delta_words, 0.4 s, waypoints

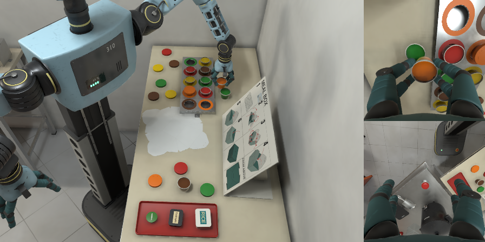R -392 761 367, 0 100 0, 66 0 75, 112, tips 19 -66 131, 19 66 131, -19 66 131, -19 -66 131. L 197 1047 1139, 0 100 0, -100 0 4, 32, tips 19 24 131, 19 -24 131, -19 -25 131, -19 25 131. Base. Camera 1134, 0 76 64, 100 0 0

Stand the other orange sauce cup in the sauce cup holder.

R right 0 tipaway 0 L left 67 down 4 near 83 tipaway 0 close 14t500496499i500506498m500508499r500492498 B500500500
